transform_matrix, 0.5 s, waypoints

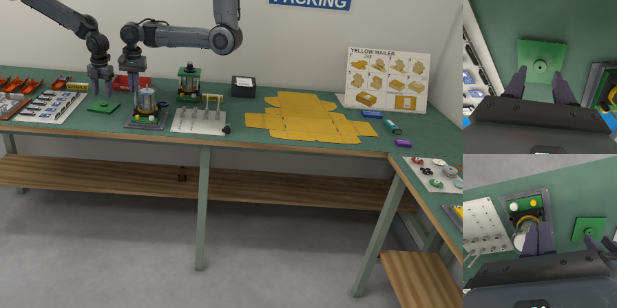R 127 48 952, 0 0 -100, -1 100 0, 6. L 243 211 870, 0 0 -100, -26 -97 0, 50. Base. Camera -1240 -282 1501, 86 -5 -51, 0 -100 9
right matrix: -1.000 -0.005 0.004 0.127 -0.005 1.000 -0.002 0.048 -0.004 -0.002 -1.000 0.952; gripper: 0.006
left matrix: 0.966 -0.257 -0.001 0.243 -0.257 -0.966 -0.001 0.211 0.000 0.001 -1.000 0.870; gripper: 0.050
base: 0.000 0.000 0.000

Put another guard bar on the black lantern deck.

right matrix: -1.000 -0.005 0.007 0.122 -0.006 1.000 -0.003 0.048 -0.007 -0.003 -1.000 0.939; gripper: 0.000
left matrix: 0.966 -0.257 -0.001 0.243 -0.257 -0.966 -0.001 0.211 0.000 0.002 -1.000 0.870
